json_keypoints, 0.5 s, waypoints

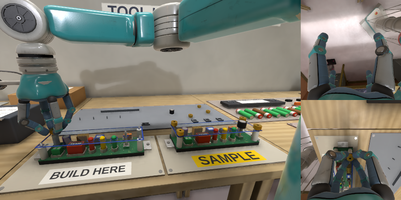R 485 -98 909, 1 1 -100, 12 -99 0, 17, tips 0 -16 122, 14 0 122, 0 14 122, -15 0 122. L 311 399 1148, 0 0 -100, 0 -100 0, 126, tips 0 73 123, 73 0 123, 0 -73 123, -73 0 123. Base. Head -46 17. Camera 142 -67 1057, 67 -69 -29, -72 -70 0
{"right": {"points": [484.3, -98.4, 1029.1, 483.3, -79.2, 909.2, 487.6, -116.1, 909.0], "thumb": [0.0, -16.2, 122.0], "index": [14.4, 0.0, 121.5], "middle": [0.0, 14.4, 121.6], "ring": [-15.5, 0.0, 122.5]}, "left": {"points": [311.5, 398.5, 1267.9, 311.2, 325.5, 1147.9, 311.4, 471.6, 1147.9], "thumb": [0.0, 72.7, 123.1], "index": [72.8, 0.0, 123.1], "middle": [0.0, -72.8, 123.1], "ring": [-72.8, 0.0, 123.1]}, "base": [0.0, 0.0, 0.000], "head": [-0.799, 0.297]}

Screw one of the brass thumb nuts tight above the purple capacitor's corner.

{"right": {"points": [483.3, -98.0, 1033.4, 472.8, -82.3, 913.4, 496.4, -112.4, 913.5], "thumb": [0.0, -15.4, 121.3], "index": [15.0, 0.0, 121.4], "middle": [0.0, 15.5, 121.6], "ring": [-15.5, 0.0, 122.2]}, "left": {"points": [311.5, 398.4, 1267.9, 311.3, 325.4, 1147.8, 311.5, 471.5, 1147.9]}}
